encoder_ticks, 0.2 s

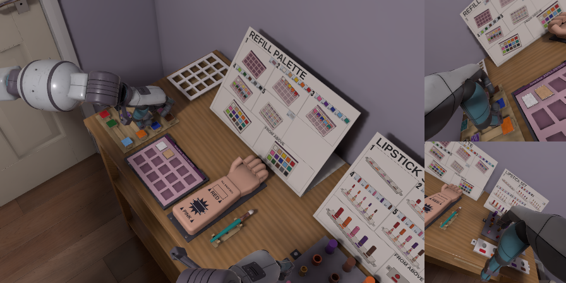R joints 90 63 -27 132 -115 101 -130, 626 -299 182, 0 0 -100, 100 0 0, 119, tips 21 -14 152, 30 130 154, 6 130 155. L joints 89 64 -49 123 46 -82 54, 726 313 40, 7 5 -100, -99 -8 -7, 17, tips 24 -32 133, 26 -85 135, 9 -54 92. Torso joints 268. Camera 402 -493 1083, 33 49 -81, 83 -55 0
3072,2767,1743,3549,741,3195,564,119,21,-14,152,30,130,154,6,130,155,3065,2777,1495,3446,2567,1116,2660,17,24,-32,133,26,-85,135,9,-54,92,268

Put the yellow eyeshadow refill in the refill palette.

3073,2766,1742,3549,741,3196,564,119,21,-14,152,30,130,154,6,130,155,3049,2821,1521,3392,2624,1176,2596,17,24,-32,132,25,-85,136,9,-55,92,268
